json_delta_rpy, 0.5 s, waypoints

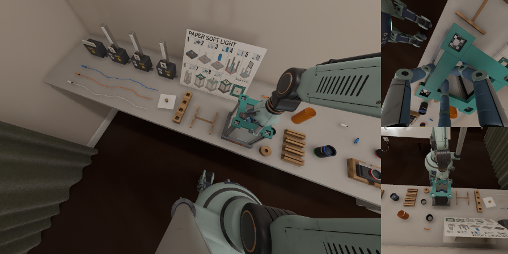R 312 61 205, 1 0 -100, 100 2 1, 31, tips 0 -29 147, 18 11 145, -18 11 145. Base. Camera 24 231 702, 34 13 -93, 37 -93 0

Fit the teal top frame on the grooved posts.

{"arm": {"position": {"x": -0.1, "y": 0.0, "z": -10.3}, "rotation": {"roll": -0.1, "pitch": 0.3, "yaw": 0.3}, "grip": 0.11, "thumb": {"thumb_x": 0.0, "thumb_y": 18.9, "thumb_z": -7.0}, "index": {"index_x": -2.3, "index_y": -11.3, "index_z": -3.8}, "middle": {"middle_x": 0.2, "middle_y": -10.1, "middle_z": -2.2}}}
